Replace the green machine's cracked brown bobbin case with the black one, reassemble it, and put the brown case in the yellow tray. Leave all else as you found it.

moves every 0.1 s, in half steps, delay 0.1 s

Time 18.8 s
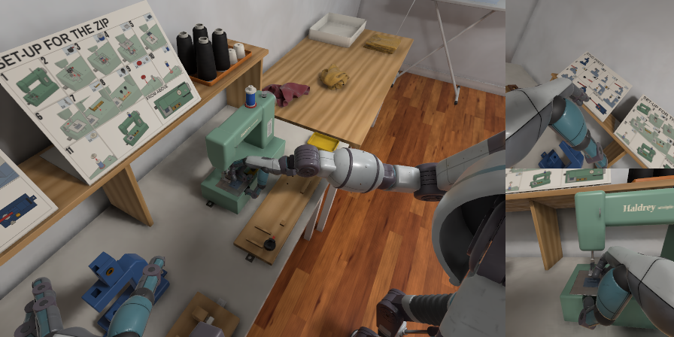C545 R488693416442575468428471563029t524524633i525592634m509555593e653683414 L448598293467532589595509531119t521513652i530370654m506370654e555678235

R500504500
Ri499500501
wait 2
Rt500503501i500497501
Rt500505500i500495500
R500504500
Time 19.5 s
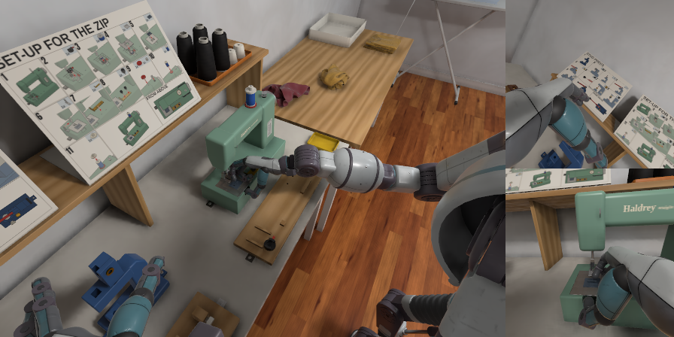C545 R488693416442575469428470563027t524525633i525592635m509555593e653683414 L448598293467532589595509531119t521513652i530370654m506370654e555678235

Rt500502500i500495500
Rt500499500
Ri501495500
Ri501495500
Ri501495500
Ri500495500
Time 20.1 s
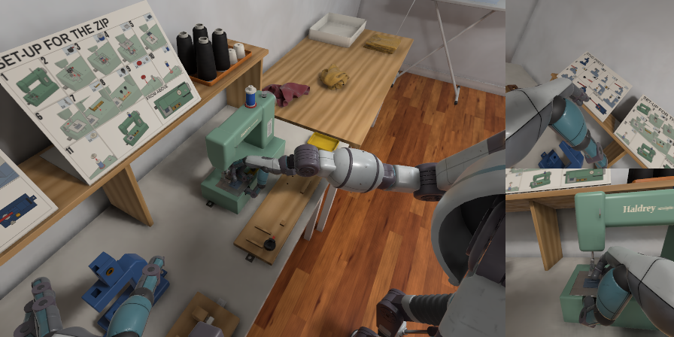C545 R488692416442575469428470563024t524526633i525586636m509555593e653683415 L448598293467532589595509531119t521513652i530370654m506370654e555678235

Ri500495500
Ri500495500
Ri500495500
Ri500495500
Ri500494500
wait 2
Rt500501500i500498499
Rt501504499i501495498m500500498
Rt501507498i501492497m500499496
Rt501508498i502490497
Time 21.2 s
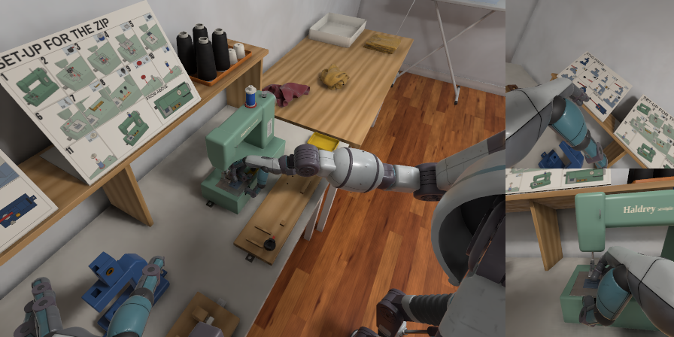C545 R488692416442575468428470563021t524528633i526584635m509554591e653683415 L448598293467532589595509531119t521513652i530370654m506370654e555678235

Rm500500496
Rt500507498i501490497m500500496
Rm500500496
Rm500500496
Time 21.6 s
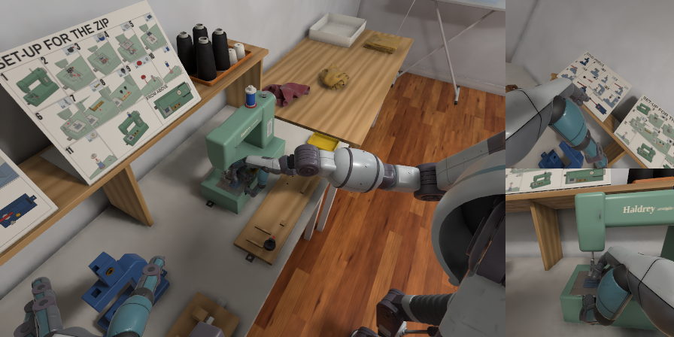C545 R488692416442575469428470562019t524529633i526585635m509554585e653683415 L448598293467532589595509531119t521513652i530370654m506370654e555678235

Rm500500496
Rt501506498m500500496
Rm500500497
Rm500501497
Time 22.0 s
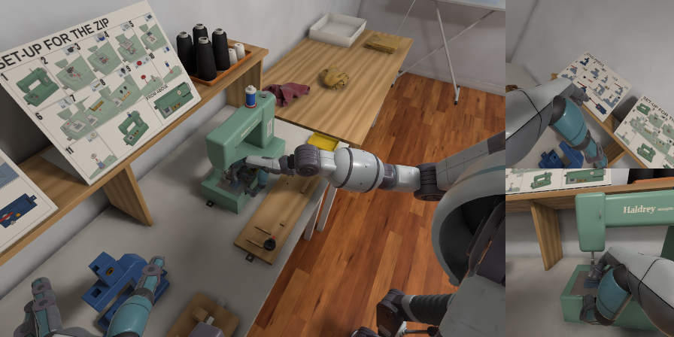C545 R488692416442575468428470562019t524529633i526585635m509554580e653683415 L448598293467532589595509531119t521513652i530370654m506370654e554678235

R498508500500500498500
Rm500502499
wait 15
Rt500506497
hold
hold
hold
hold
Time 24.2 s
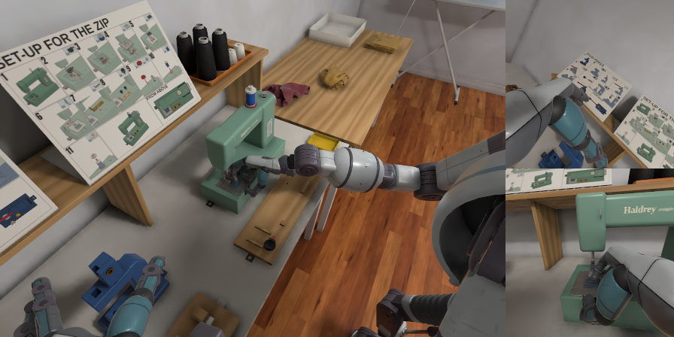C545 R488692416442575469427470562020t524529633i525584635m509556579e653683415 L448598293467532589595509531119t521513652i530370654m506370654e555678235

R496506502
R492504506498500498500
R490500506494500492500
R490496506489500482500
R492492506485500476500t501507497
R494490504485500476500i501491498
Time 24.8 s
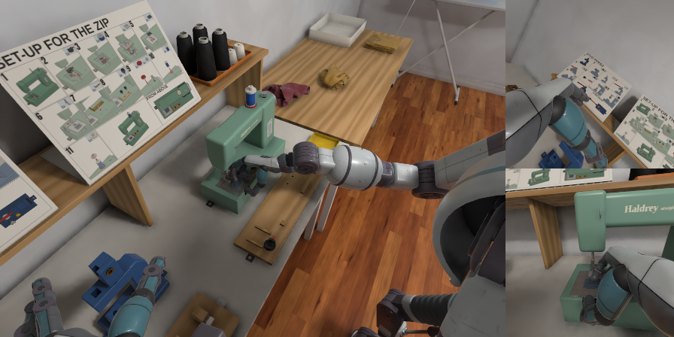C545 R488692416449579465425480563021t522528635i526583635m509556579e649681418 L448598293467532589594509532119t521513652i530370654m506370654e554678235

R496488502487500482500t503509495i501492498
R496490502
hold
R498506502498500496500
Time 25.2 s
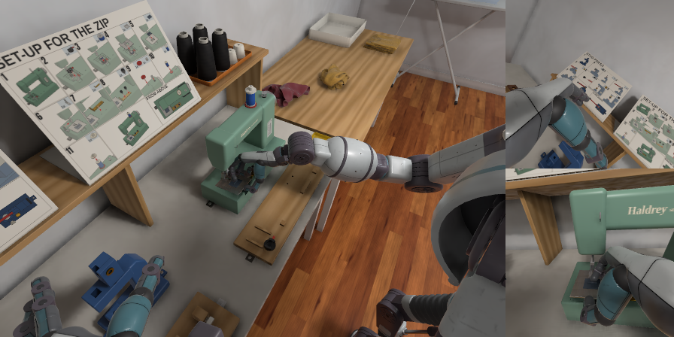C545 R488690416455580461424488564021t523528635i526583635m509556579e646679421 L448598293467532589595509531119t521513652i530370654m506370654e555678235

hold
hold
Ri501492498
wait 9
Rt503509495
R500506502500500500500
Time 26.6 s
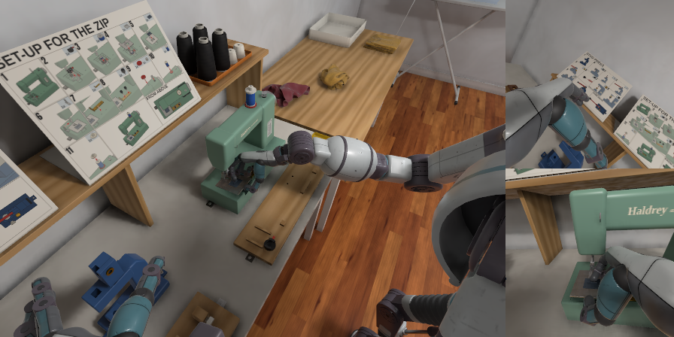C545 R488690416455580461424489564021t523528634i526583635m509556579e646679421 L448598293467532589595509531119t521513652i530370654m506370654e554678235

R506506500502500504500
R514506496504500506500
R524504489504500506500t502508496
R531502483502500504500t502507496i501491498
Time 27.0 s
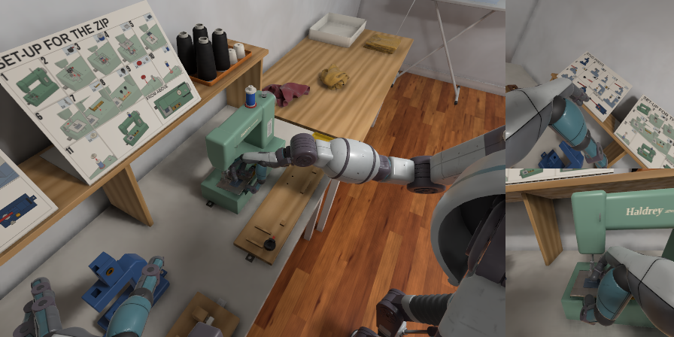C545 R490690415451579464425483563020t524530634i526585636m509556579e650681419 L448598293467532589595509531119t521513652i530370654m506370654e554678235

R537502479500500502500
R537500479500502502500
R533500481500502502500
R526500487500500502500
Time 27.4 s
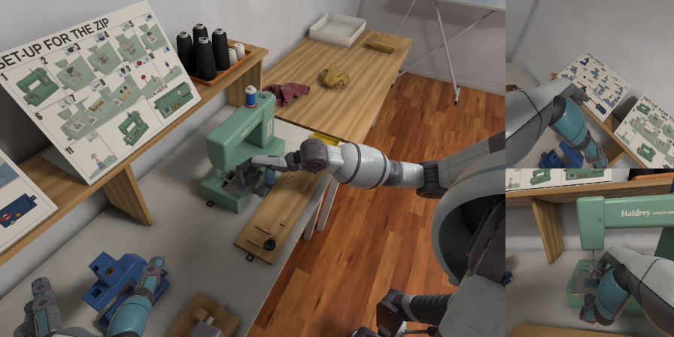C545 R497690411449579465425480564019t524531633i526585636m509556579e657683416 L448598293467532589595509531119t521513652i530370654m506370654e555678235

R514502494i501490497
hold
hold
hold
hold
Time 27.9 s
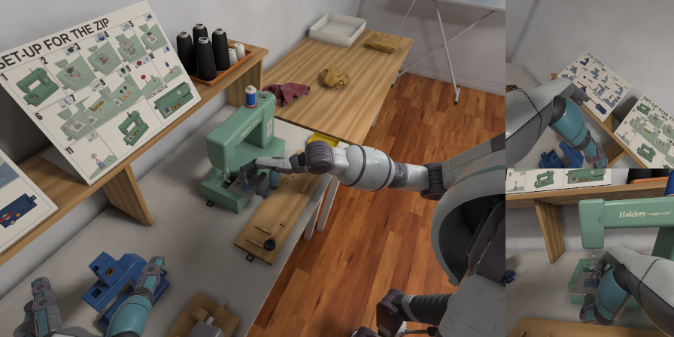C545 R499690410449578465425479563019t524531633i526585637m509556579e659683415 L448598293467532589595509531119t521513652i530370654m506370654e554678235

hold
hold
Rt501505498
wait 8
Ri501490496
hold
hold
hold
hold
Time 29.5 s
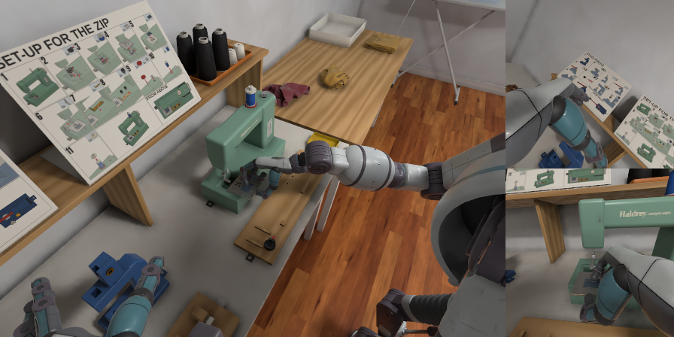C545 R499690410449578465425479563019t524531633i525585637m509556579e659683416 L448598293467532589595509531119t521513652i530370654m506370654e554678235

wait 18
Rt501505498
hold
hold
hold
Ri502489496
hold
hold
hold
hold
R500500500
hold
hold
hold
hold
hold
hold
hold
hold
hold
hold
hold
R504500498
R520500489500500502500
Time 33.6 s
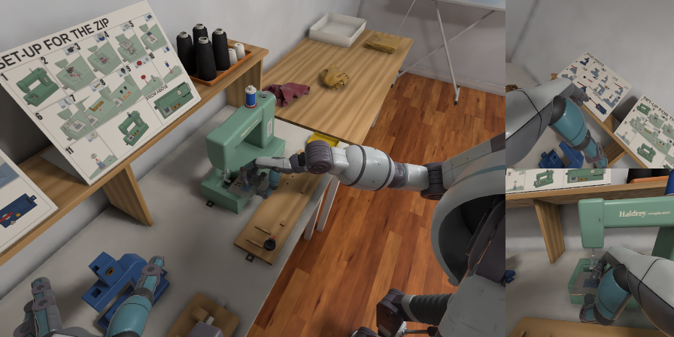C545 R499690410449578465425480563019t525530633i526585637m509556579e659683415 L448598293467532589595509531119t521513652i530370654m506370654e554678235

R541500477502500506500t500505498
R569500462504502508500e579510467
R591502453506502510500
R603512461506500510500
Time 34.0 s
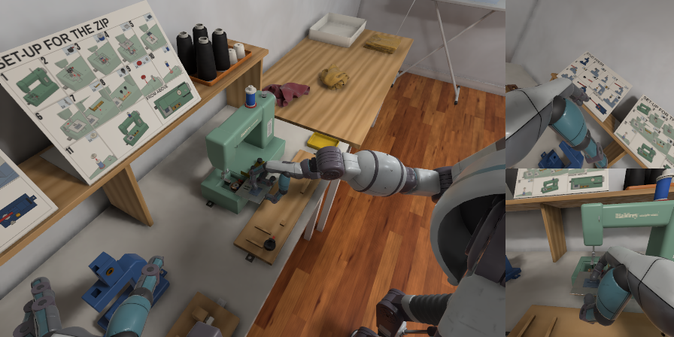C545 R511690404445577467427474563019t525531633i526585637m509556579e673685410 L448598293467532589595509531119t521513652i530370654m506370654e555678236

R607528475504500510500
R606538491
R600548499500500504500
R580554503502498504500
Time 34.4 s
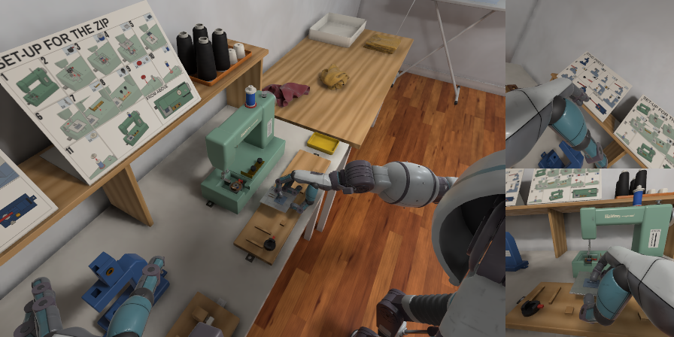C545 R532696400441574469428469562019t525531633i526585637m509556579e698682403 L448598293468532589595509531119t521513652i530370654m506370654e555678236

R558558502
R530548501
R510534500
R500516500
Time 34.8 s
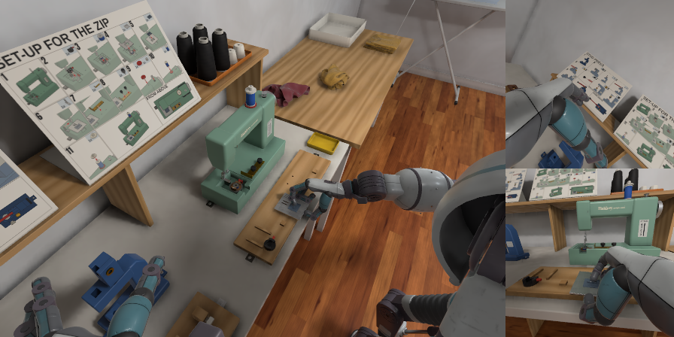C545 R540706401440574469428468562019t525530633i526585637m509556579e707679400 L448598293467532589595509531119t521513652i530370654m506370654e555678235

Ri501489495
hold
hold
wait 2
R500506500e500500504
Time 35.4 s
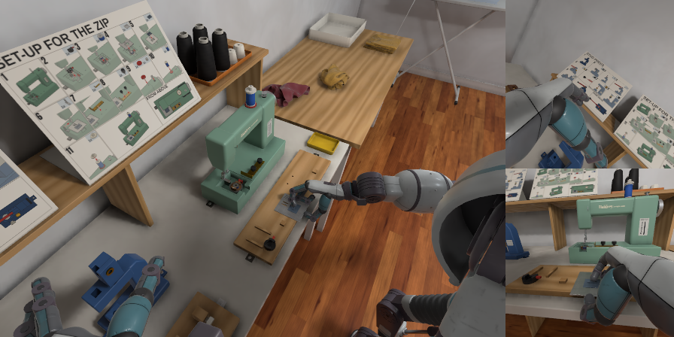C545 R540706401440574469428467561019t524530633i526585637m509556579e707679400 L448598293467532589595509531119t521513652i530370654m506370654e555678236

R500508500e500500502
hold
hold
hold
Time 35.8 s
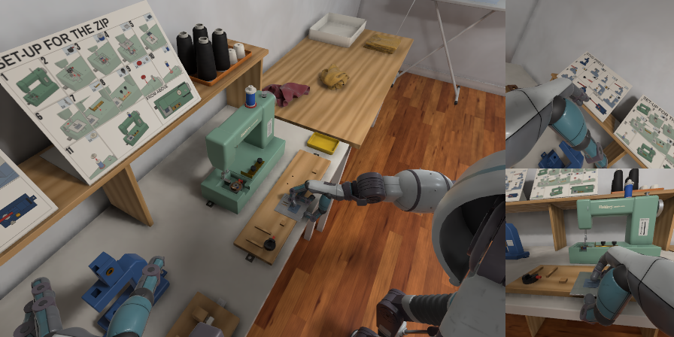C545 R540707401440574469428467561020t524530633i526585636m509556579e707679400 L448598293467532589595509531119t521513652i530370654m506370654e555678236

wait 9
R500506502t501504499i502490496
Rt500502499i500495498
Rt499500500i499500500
R500504500t499499500i499501500
Ri500501500
Rt500498500i500501500
R498496502t500497500i500502500
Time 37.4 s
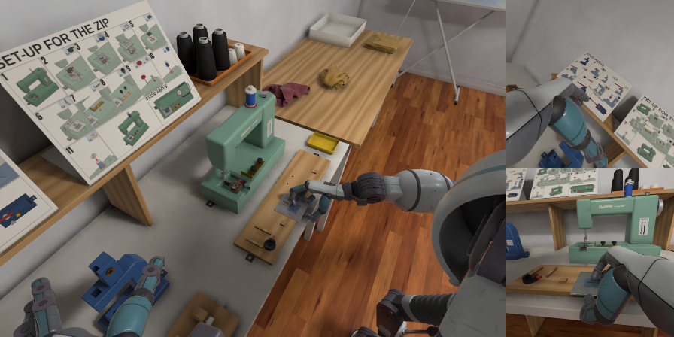C545 R540707401440574469428467561021t524529633i526586636m509556579e707679400 L448598293467532589595509531119t521513652i530370654m506370654e555678235

R498486502t500493501i499507500m500499502
R490468500500502498500t500494503i498509501m500499507
R478454501498502494500t500497501i499505501m500500507
R446446502498504488500m500500507
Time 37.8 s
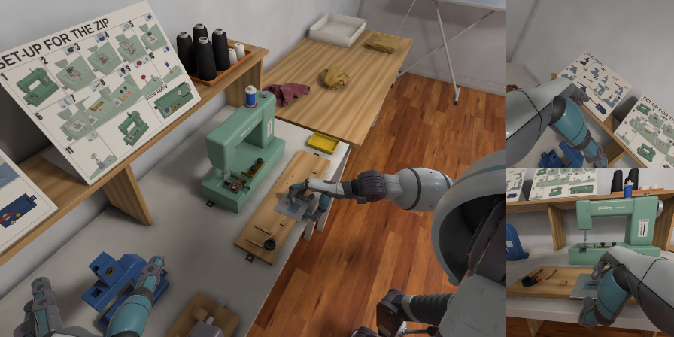C545 R539703401441574469428468562031t524522635i524594636m509555584e704680401 L448598293467532589595509531119t521513652i530370654m506370654e555678236

R414450503497506480500i500499500m500500506e379532528
R394452501497506476500m500499506
R392452505497506474500
R396458517497506476500
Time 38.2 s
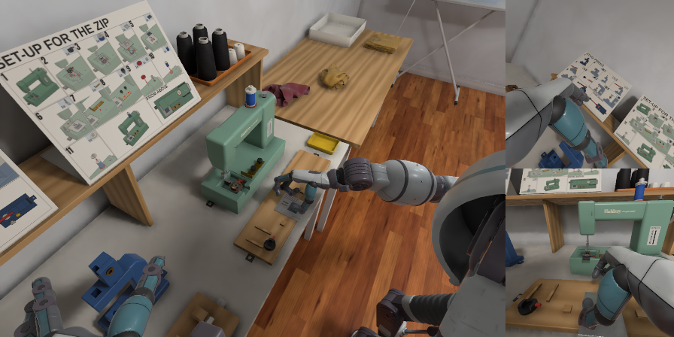C545 R522693401450581470427479565031t524523635i524594637m509555592e677686406 L448598293467532589594509532119t521513652i530370654m506370654e554678235

R403466531497506482500
R414480551500504488500
R428492564e421480541
R446498562
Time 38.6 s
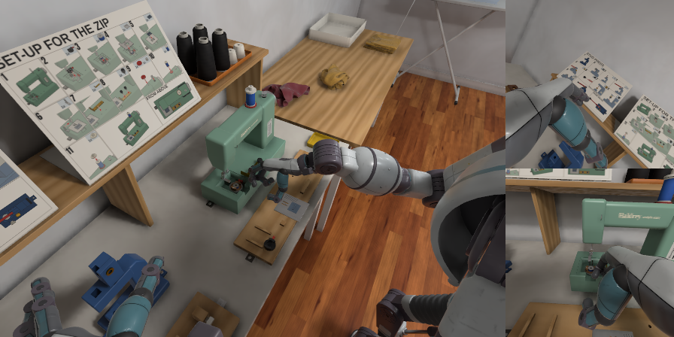C545 R503687409459586470428489568031t524523635i524594637m509554592e653684413 L448598293467532589594509532119t521513652i530370654m506370654e554678235

R464502549
R483502527
hold
hold
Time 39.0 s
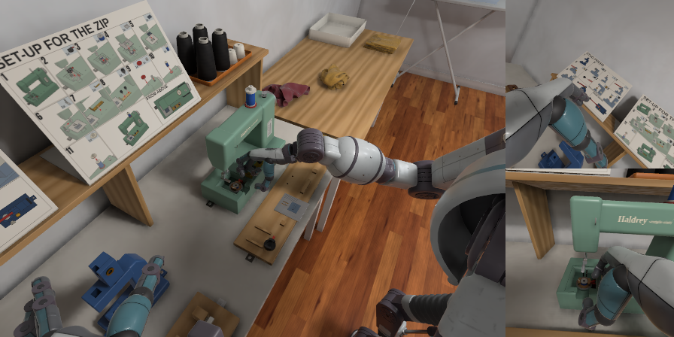C545 R497687417459586470428489568031t524523635i524594637m509554592e649682416 L448598293467532589595509531119t521513652i530370654m506370654e554678235

hold
R500500500
hold
R498500500t500502499i500498499
R492502502t500505499i501495499
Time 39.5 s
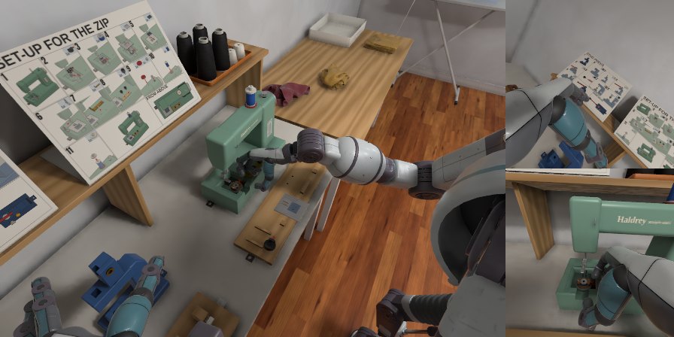C545 R496687417458586471428488568030t524523634i524593636m509554592e649682416 L448598293467532589595509531119t521513652i530370654m506370654e554678235

R484506505t500509499i501492499
R480508507t500510499i501490499
R478510507i501494500
R478510507t500501500i500496500
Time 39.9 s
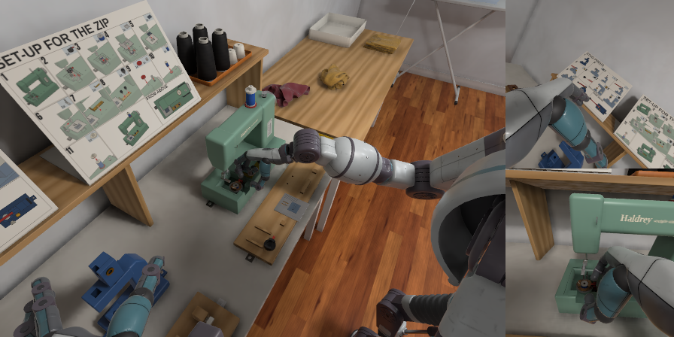C545 R493688419458586471428488568015t524533633i526583635m509554592e646682416 L448598293467532589595509532119t521513652i530370654m506370654e554678235

R478510507i500498500
R478510505t501500500
R478510503t500501500
R480514501t500501499i500497499
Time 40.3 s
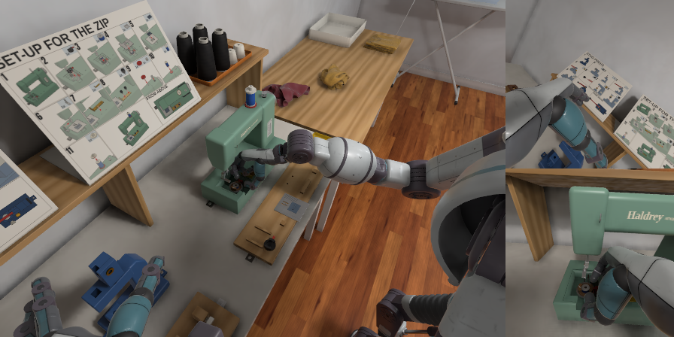C545 R488691419459586471428488568013t524534633i526581635m509554592e642682415 L448598293467532589595509532119t521513652i530370654m506370654e554678235

R482514501t500504498i501495498m500500497
R486520498t500506498i501493497m500500496
R490518498t500501501i500502501m500500502
R496512498
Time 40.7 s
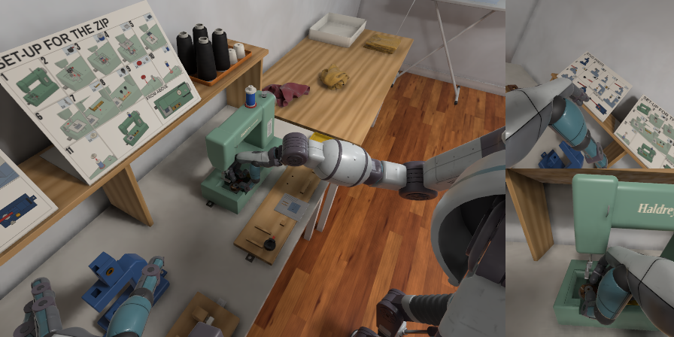C545 R485694419459586471428488568008t524537633i526578634m509554591e640682414 L448598293467532589595509531119t521513652i530370654m506370654e554678235

Rm500500503
hold
Rt499498500i499502500
R500502500t500501500i500499500
Rt500505500i501496500
